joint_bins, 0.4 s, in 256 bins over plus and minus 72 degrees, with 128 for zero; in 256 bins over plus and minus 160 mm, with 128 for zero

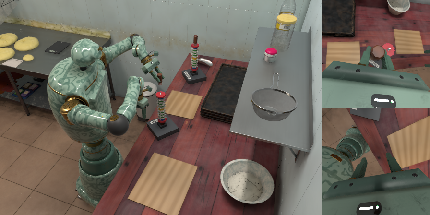R joints 111 34 -91 123 139 -109 -115, 362 -104 1092, 0 0 -100, 86 -52 0, 56. L joints 96 55 -70 134 96 -88 -105, 462 136 1163, 60 -37 -71, -52 -85 0, 30. Torso joints 345. Base. Camera 614 -1205 2120, -9 75 -66, 100 8 -4

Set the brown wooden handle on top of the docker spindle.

128 128 128 128 128 128 128 130 132 121 123 126 126 127 134 62 128 128 128 128
